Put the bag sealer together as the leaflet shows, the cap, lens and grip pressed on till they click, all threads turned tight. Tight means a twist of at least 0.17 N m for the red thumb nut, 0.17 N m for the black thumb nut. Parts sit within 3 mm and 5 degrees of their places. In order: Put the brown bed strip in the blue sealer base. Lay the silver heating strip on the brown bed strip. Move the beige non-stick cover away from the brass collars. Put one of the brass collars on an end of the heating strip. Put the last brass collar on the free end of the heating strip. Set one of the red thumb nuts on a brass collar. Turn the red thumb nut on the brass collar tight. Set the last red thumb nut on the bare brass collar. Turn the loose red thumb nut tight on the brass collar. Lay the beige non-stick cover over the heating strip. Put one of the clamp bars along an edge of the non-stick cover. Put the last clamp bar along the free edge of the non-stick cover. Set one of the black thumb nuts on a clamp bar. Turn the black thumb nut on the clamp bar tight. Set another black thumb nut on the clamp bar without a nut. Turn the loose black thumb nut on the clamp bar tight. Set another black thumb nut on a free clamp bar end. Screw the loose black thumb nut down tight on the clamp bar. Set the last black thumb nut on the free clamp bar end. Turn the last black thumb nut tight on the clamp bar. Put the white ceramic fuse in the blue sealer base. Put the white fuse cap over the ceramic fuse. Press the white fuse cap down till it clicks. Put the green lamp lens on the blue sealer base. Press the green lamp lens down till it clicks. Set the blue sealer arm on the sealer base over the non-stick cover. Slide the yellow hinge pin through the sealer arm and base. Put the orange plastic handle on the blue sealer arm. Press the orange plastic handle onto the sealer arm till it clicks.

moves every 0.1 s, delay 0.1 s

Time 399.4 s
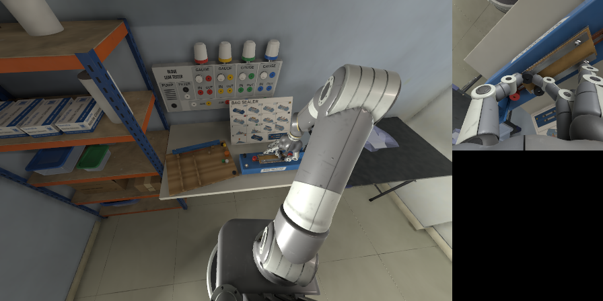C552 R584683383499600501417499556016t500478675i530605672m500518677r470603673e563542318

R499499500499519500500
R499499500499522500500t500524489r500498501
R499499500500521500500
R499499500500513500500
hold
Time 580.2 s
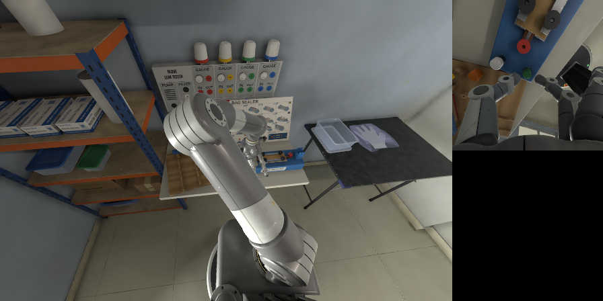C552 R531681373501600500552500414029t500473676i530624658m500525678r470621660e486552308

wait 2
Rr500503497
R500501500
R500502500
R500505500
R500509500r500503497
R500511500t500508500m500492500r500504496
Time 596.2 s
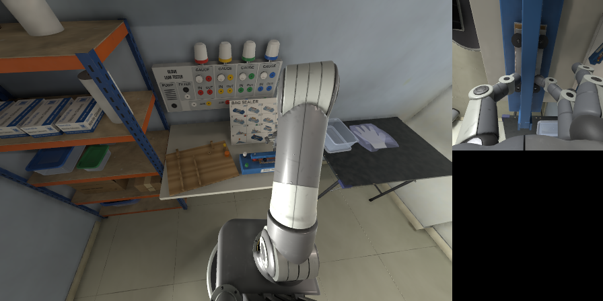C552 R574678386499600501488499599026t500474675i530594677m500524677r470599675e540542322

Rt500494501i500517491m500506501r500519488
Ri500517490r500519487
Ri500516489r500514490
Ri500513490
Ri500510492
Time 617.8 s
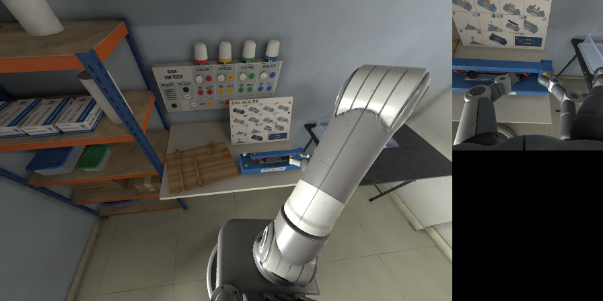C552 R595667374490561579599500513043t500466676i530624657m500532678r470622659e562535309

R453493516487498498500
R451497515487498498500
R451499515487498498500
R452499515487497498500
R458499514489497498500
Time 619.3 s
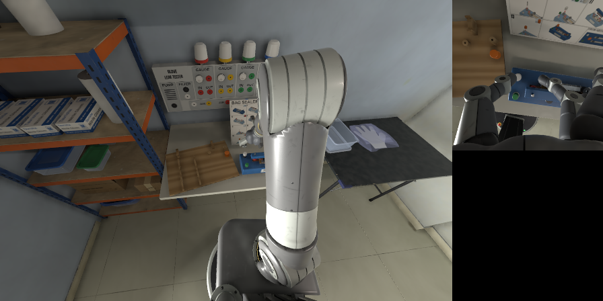C552 R531666393492594533597500522043t500466676i530624657m500532678r470622659e522531302

R457514514488498497500e463522524
R458521514487497497500
R462528513488498497500
R466533512489498497500
R471532510490498498500
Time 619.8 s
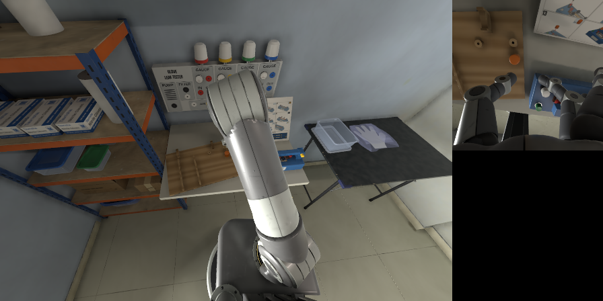C552 R509679400498600509597500526043t500466676i530624657m500532678r470622659e502548317

R477527507492498499500
R485520505495499499500
R492513503
R496507501500500500500
hold
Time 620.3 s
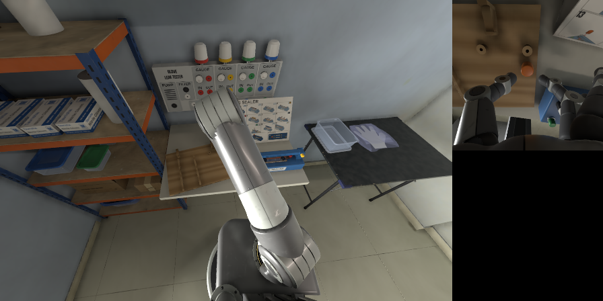C552 R502689402500600500596500527043t500466676i530624657m500532678r470622659e497559325

hold
hold
R500503500
R500507500
R500513500
R501516501
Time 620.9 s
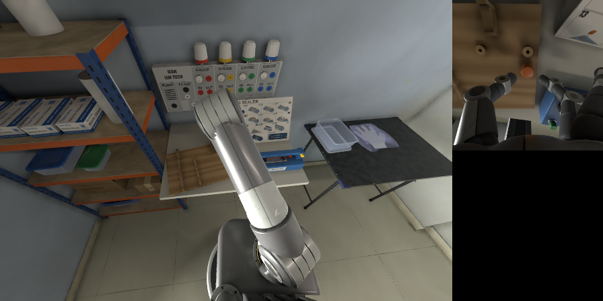C552 R501691402500600500596500527043t500466676i530624657m500532678r470622659e496560326

R501516501500499500500
R501514501
R500510500
R500506500
hold
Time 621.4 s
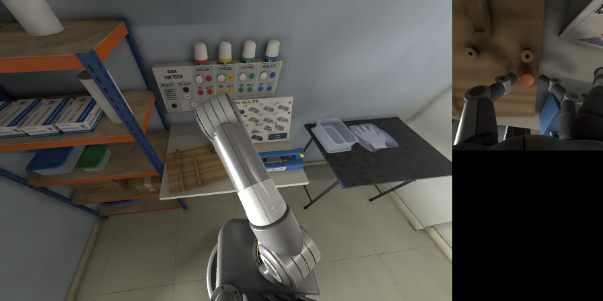C552 R502699403500600500596500528043t500466676i530624657m500532678r470622659e496564329

hold
Rt500504500m500496500r500502498
Rt500505500m500490500
Rt500505500
Rt500505500m500496500r500503497
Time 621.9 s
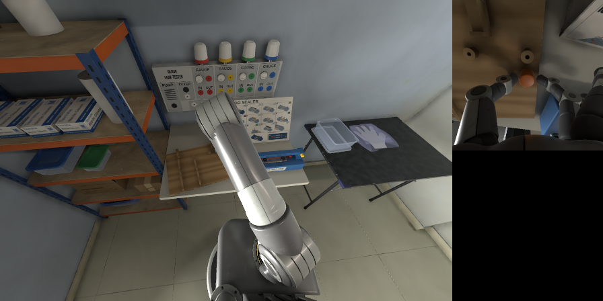C552 R502699403500600500596500528032t500469676i530624657m500525678r470621660e496564329

Rt500505500m500497500
Rt500505500
Rt500503499i500499502m500493498r500503497
Rt500507497i500495504m500486495r500499501
Rt500510496i500493506m500481493r500495504
Ri500492506m500483494r500493506
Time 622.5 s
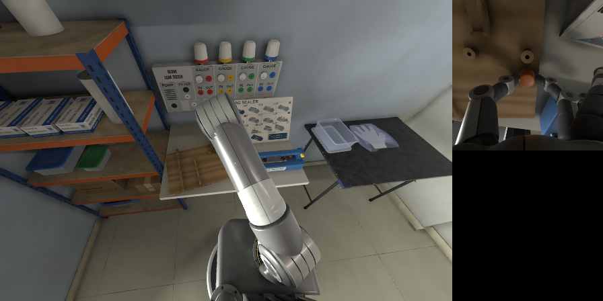C552 R502699403500600500596500528026t500473676i530621659m500522677r470619662e496564329

Rt500511496i500492506m500483494r500492506
Rt500511497i500492506r500493505
Ri500492505r500495503
Ri500492505
Ri500492505r500501499
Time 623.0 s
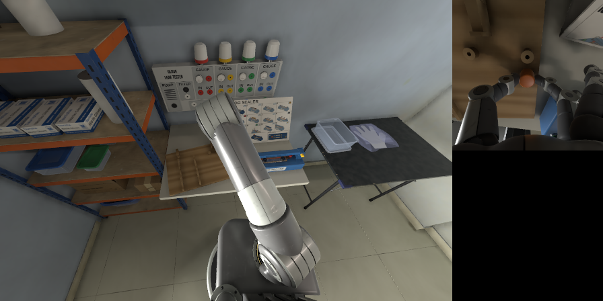C552 R502699403500600500596500528026t500473676i530609668m500522677r470605672e496564329

R500499500i500492505
R500496499i500492504
R501491499i500492504
R503482498500496500500
R506474497500491500500
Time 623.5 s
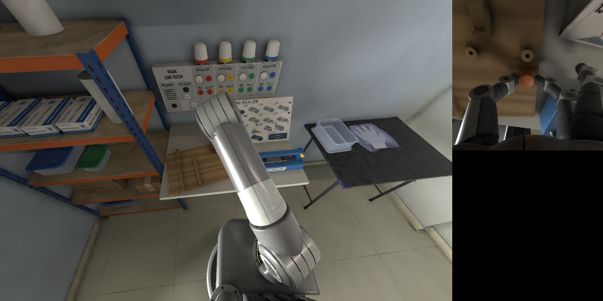C552 R502696402500600500596500529026t500473676i530598675m500522677r470603673e497561327

R512465495500485500500
R518460491499478500500
R525459488499472500500
R531461485499469500500
R536467482500467500500
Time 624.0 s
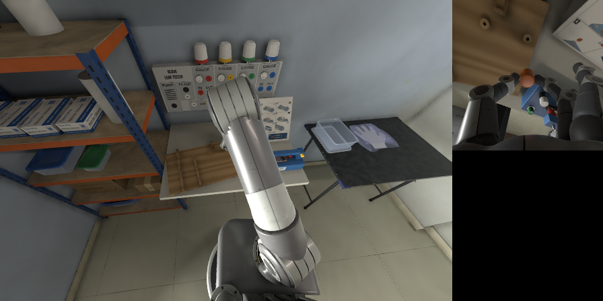C552 R512676398500600500576500564026t500473676i530596676m500522677r470603673e510545318

R540473480500466500500
R543479479499467500500
R543484479499469500500
R537489482499474500500
R529493486499480499500
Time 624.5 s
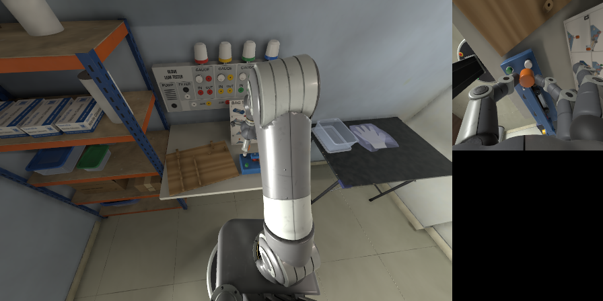C552 R534663387499600501524500597026t500473676i530596676m500522677r470603673e528533308

R518498491499487499500
R509502495500493500500
hold
hold
R500500500499500499500
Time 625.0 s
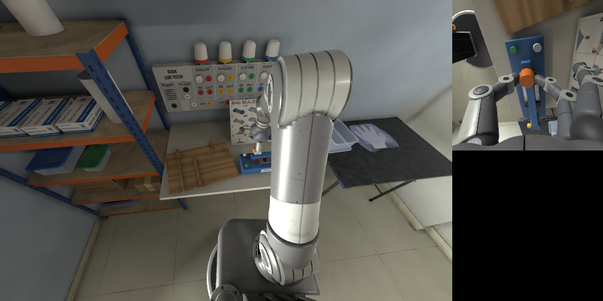C552 R541663383499600500506500600026t500473676i530596676m500522677r470603673e531532306

hold
hold
R500502500
R500504500501500500500
R501507500
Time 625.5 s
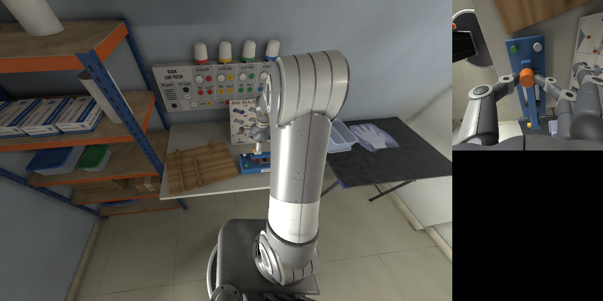C552 R541663383500600500506500600026t500473676i530596676m500522677r470603673e530532307

R501508500501500500500
R501509499
R500508499501500500500
R500507500
R500505500
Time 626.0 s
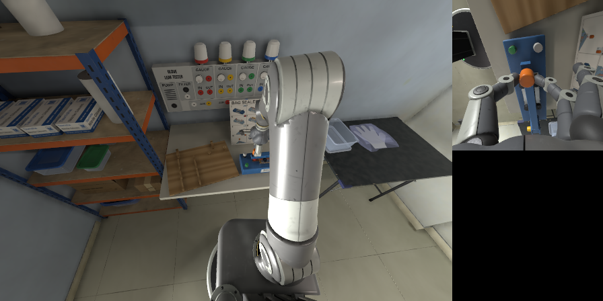C552 R542668383500600501506499600026t500473676i530596676m500522677r470603674e530533309

R500504500
R500503500
hold
hold
hold
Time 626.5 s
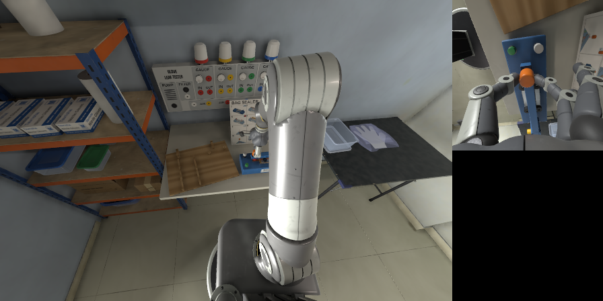C552 R542670383500600501506499600026t500473676i530596676m500522677r470603674e530534310

Rt500505498i500499500m500491497r500503498
Rt500501500i500501500m500499500r500501500
Rt500498500i500501500m500501500
R500500500t500497500m500503500
Rt500496500i500499500m500503500
Rt500496500i500507496m500505500r500506496
Ri500517490m500505500r500513491
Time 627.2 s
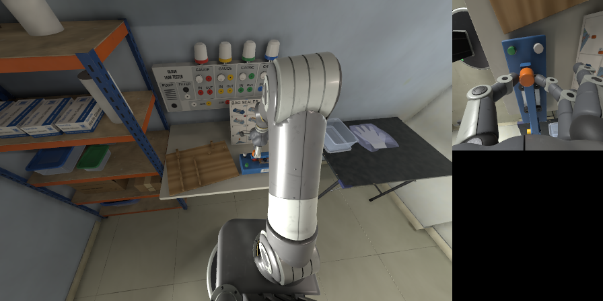C552 R542670383500600502506499600033t500469676i530596676m500526678r470603673e530534310

Ri500520488r500516488
Ri500518488r500514489
Ri500513491r500510492
Ri500508493r500506495
hold
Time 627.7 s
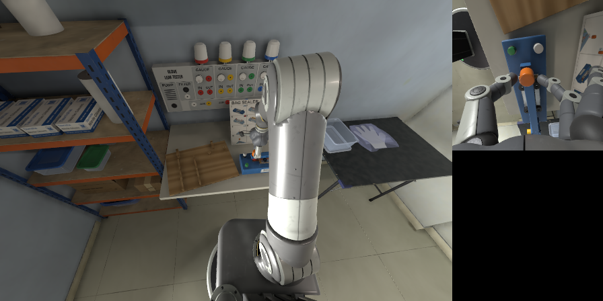C552 R542670383500600502506499600040t500467676i530622659m500530678r470623659e530534310

R500498500i500503498
R500494500r500502498
R500490500
R501487499i500502498
R501488500t500505500m500496500r500502498
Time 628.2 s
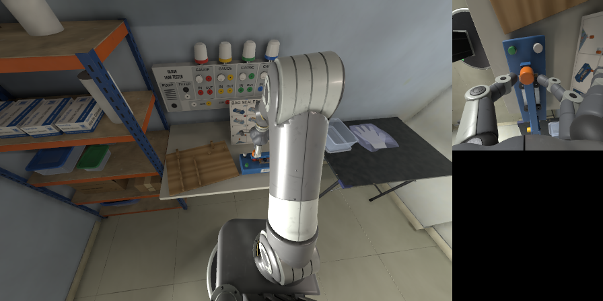C552 R542666383500600502506498600040t500467676i530624657m500530678r470623659e531532307

R500493500
R500497500t500505500m500496500
Rt500505500m500496500
Rt500505500m500496500
Rt500505500m500496500
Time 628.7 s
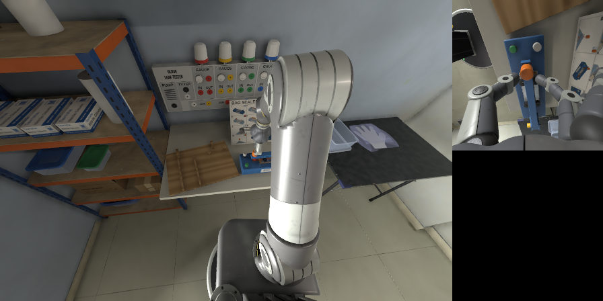C552 R542663383500600502506498600028t500473676i530625656m500525678r470622659e531532306

Rt500505500m500496500
Rt500505500m500496500
Rt500505500m500496500
Rt500505500m500496500
Rt500505500m500496500
